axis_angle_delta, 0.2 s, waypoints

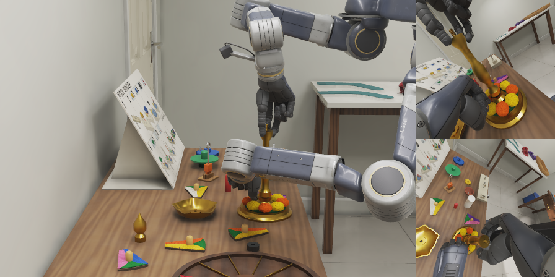R 377 -23 983, 14 20 -97, -53 -81 -24, 34, tips 15 23 124, 23 71 126, 6 71 125, -10 40 66, -21 39 59. L 409 -7 826, -19 -34 -92, 13 92 -37, 0, tips 21 -44 80, 17 -49 125, 6 -44 74, -10 -40 66, -22 -39 60. Base. Camera 716 1360 1330, -14 -96 -25, -99 14 0

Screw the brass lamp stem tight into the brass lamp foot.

right position: 0.0 0.0 0.0; rotation: -0.09 0.55 0.83 0.1; gripper: 2.4; thumb: 0.0 0.5 0.0; index: 0.0 -0.6 0.0; middle: 0.0 -0.4 0.1; ring: 0.0 0.0 -0.1; little: 0.0 0.0 0.0
left position: -0.2 0.0 -0.9; rotation: 0.90 0.44 0.07 0.8; thumb: 0.0 0.0 0.0; index: -0.1 0.1 0.0; middle: 0.0 0.0 0.0; ring: 0.0 0.0 0.1; little: 0.0 0.1 0.0
base: 0.0 0.0 0.0
